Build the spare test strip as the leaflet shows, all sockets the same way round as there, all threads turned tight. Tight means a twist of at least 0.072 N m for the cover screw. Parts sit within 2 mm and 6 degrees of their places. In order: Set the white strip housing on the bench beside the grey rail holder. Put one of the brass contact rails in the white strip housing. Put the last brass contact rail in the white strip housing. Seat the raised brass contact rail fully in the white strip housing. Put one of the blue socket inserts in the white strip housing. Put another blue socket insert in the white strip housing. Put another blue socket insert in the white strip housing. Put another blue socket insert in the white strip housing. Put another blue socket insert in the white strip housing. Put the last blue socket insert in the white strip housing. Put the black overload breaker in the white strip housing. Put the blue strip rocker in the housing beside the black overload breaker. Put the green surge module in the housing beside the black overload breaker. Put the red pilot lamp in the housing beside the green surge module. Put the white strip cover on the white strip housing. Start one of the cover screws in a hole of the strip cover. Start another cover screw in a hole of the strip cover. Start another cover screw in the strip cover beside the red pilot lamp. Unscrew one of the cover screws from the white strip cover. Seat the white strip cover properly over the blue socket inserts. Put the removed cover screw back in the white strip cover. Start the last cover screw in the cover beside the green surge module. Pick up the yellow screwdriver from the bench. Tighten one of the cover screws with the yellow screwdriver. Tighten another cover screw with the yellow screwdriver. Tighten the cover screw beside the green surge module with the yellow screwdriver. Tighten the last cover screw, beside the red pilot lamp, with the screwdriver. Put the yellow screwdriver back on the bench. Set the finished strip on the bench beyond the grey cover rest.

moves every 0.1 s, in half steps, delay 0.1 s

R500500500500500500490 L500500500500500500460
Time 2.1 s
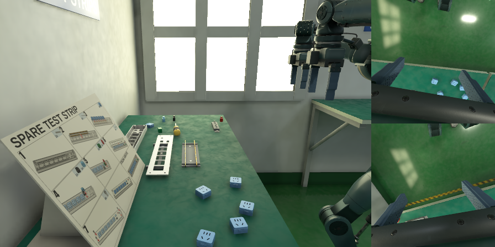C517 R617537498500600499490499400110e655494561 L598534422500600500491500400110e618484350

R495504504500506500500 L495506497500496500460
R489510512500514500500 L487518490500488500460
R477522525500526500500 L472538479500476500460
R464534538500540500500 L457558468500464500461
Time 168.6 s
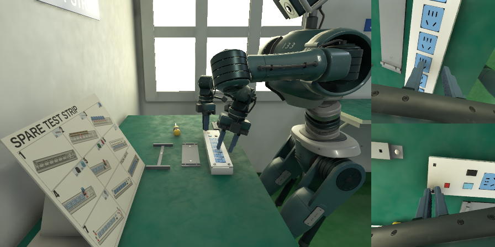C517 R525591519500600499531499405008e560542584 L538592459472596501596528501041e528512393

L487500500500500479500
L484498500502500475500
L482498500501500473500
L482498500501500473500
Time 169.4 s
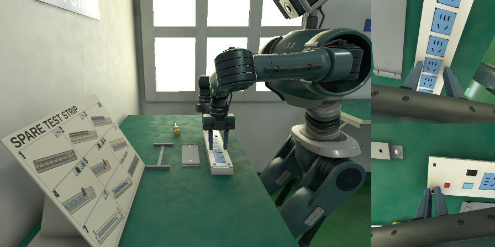C517 R525591519500600499531499405008e560542584 L532591459502600501600498501042e530511388

hold
hold
R500504500 L500490497500504500500
R500508500500508500500 L502480496500510500473
R500506500500548500500 L502484490500528500500e501482492
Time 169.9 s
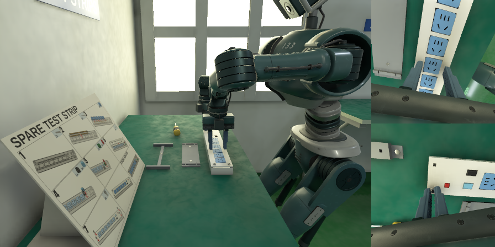C517 R525591519500600499531499405008e560542584 L532590459503600501600497500042e530511387

R500502500500590500500e503506497 L504494483500546500500e505484488
R500500500500610500500e508522494 L505498478502560499500e506488482
R502500499499614498500 L506500474502570499500
R502500499499616498500 L505500472500576500500
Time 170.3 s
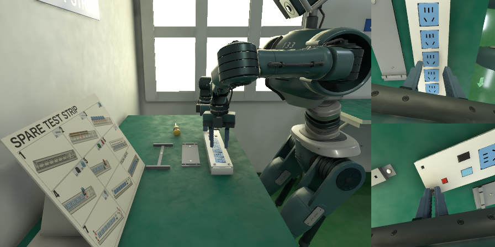C517 R525592519500600500476500403007e562544583 L533588456503600500595497469037e531508385

R502500499499616498500 L505500472500576500500
R502500499498616501500 L505500472500576500500
R500500497498616501500 L505500472502576499500e510488481
R500500497499614498500e505512493 L506500474502576499500e512486480
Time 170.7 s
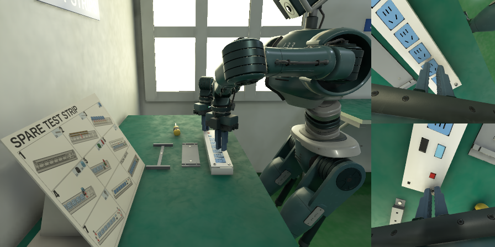C517 R525592519499600500410500456007e564549581 L534588450503600499563497423015e533507380

R500500497499616498500 L505500472502576499500e512488480
R502500499500616500500e498500501 L505502472501576502500e513490478
R502500499500616500500e497494503 L505500472501576502500
R502500499500616500500e497494503 L506500474500576500500
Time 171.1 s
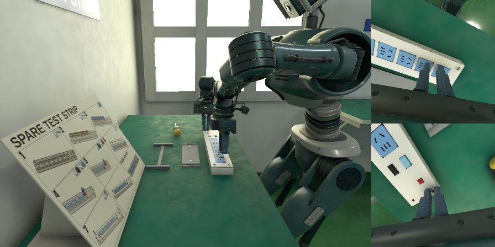C517 R525592519500600500408500539007e564551580 L535588444502600499512499401015e536504375

R500500500500616500500e500500500 L505500472500576500500
R500500500500616500500e497498500 L505500472503576500500
R500500500500616500500e499500498 L505500472503576500500
R500500500500616500500e497498500 L505500475501576502500
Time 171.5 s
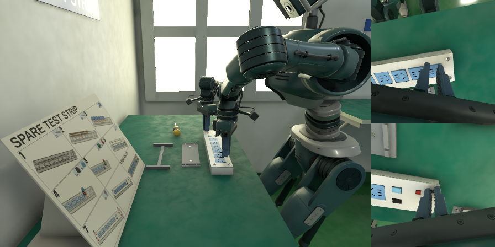C517 R526592519500600500470500595007e564551580 L536588438501600499456500410015e539502370

R500500500500616500500e499500498 L506500476501574502500
R498500501500616500500e497498500 L505502478500564500500
R498500501500616500500e499500498 L503504482500550500500
R498500501500616500500e497498500 L502510490500532500500
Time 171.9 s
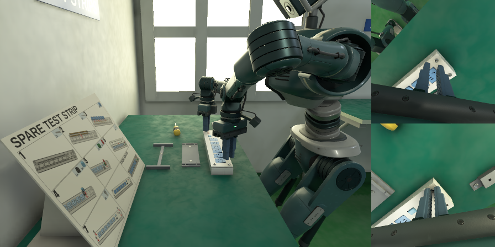C517 R526592518500600500553500585007e564551580 L538588433500600500417500445015e543500365

R498500501499616498500 L502516496500516500500
R498500501499616498500 L500514497500506500500
R500500500502608499510
R500500500502568499508
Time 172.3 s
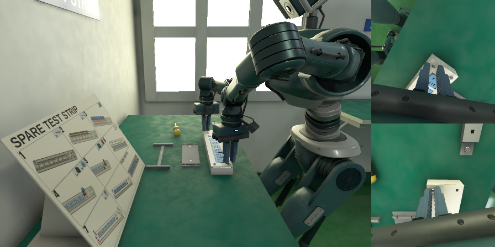C517 R525592518500600500599500514007e564553579 L538591431500600501409500459015e544501364

hold
hold
hold
hold
L500506500
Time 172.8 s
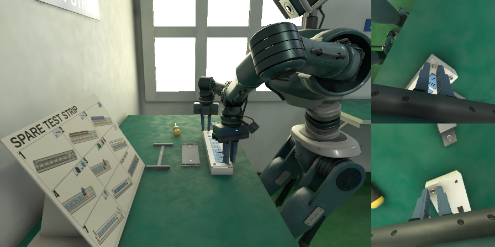C517 R525592519501600500599499484015e565555578 L538591431500600501409500459015e544501364

L500512500500500500485
L500510500
hold
hold
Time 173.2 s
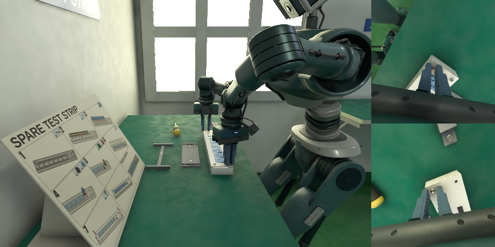C517 R525592518501600500599499485015e565555578 L538592431500600501409500459008e543502364

hold
hold
L500502500500452500500
L500502500500402500500
L501502502501382502500
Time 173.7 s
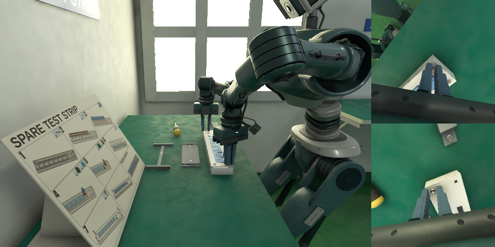C517 R525592518501600500599499485015e565555578 L538592431500600500421500438007e544503364

L501502502501382502500e503514495
L501502502502382499500
R500500500 L501502502502382499500
L501502502501380502500
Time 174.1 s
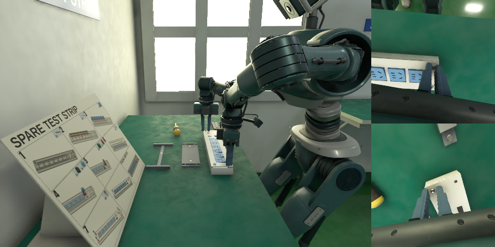C517 R525592518501600500599499485015e565555578 L538592431499600500497500400008e544506362

L501502502501380502500
L500502503503380500500e505518496
L500502503503382500500
L500502503503382500500
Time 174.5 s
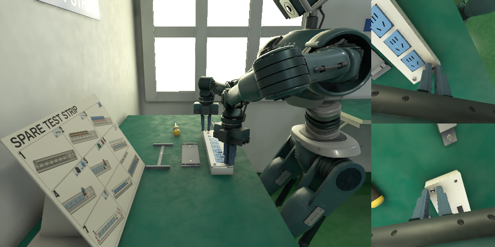C517 R525592518501600500599499485015e565555578 L538592431499600499576500435008e546511361

L500502503501382502500
L500502503501382502500e503514497
L500502503501382502500
L500502503501380502500
